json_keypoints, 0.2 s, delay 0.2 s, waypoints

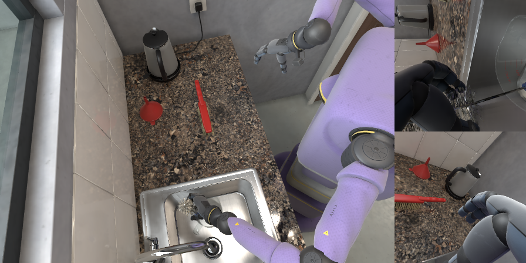R 410 59 1252, 0 0 -100, 100 0 0, 83, tips 17 -11 104, 26 92 107, 7 92 107. L 416 599 965, 46 53 -71, -73 68 3, 47, tips 17 -10 106, 26 -73 107, 7 -73 107. Camera 248 679 1971, 30 -33 -90, -83 -55 -7
{"right": {"points": [409.8, 58.8, 1372.0, 358.5, 58.9, 1252.0, 461.1, 58.9, 1252.0], "thumb": [16.7, -10.8, 104.2], "index": [26.3, 91.8, 106.6], "middle": [7.2, 91.8, 106.6]}, "left": {"points": [360.0, 535.5, 1050.3, 391.2, 621.6, 965.8, 440.0, 576.0, 963.9], "thumb": [16.7, -10.2, 105.8], "index": [26.3, -72.6, 106.6], "middle": [7.2, -72.6, 106.6]}}

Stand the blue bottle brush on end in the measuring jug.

{"right": {"points": [410.2, 59.0, 1372.0, 358.7, 58.9, 1252.0, 461.3, 58.8, 1251.9]}, "left": {"points": [361.0, 535.3, 1050.9, 396.4, 616.6, 965.8, 434.8, 580.7, 963.8], "thumb": [18.7, -31.2, 101.8], "index": [26.3, -57.6, 103.6], "middle": [7.2, -64.1, 105.6]}}
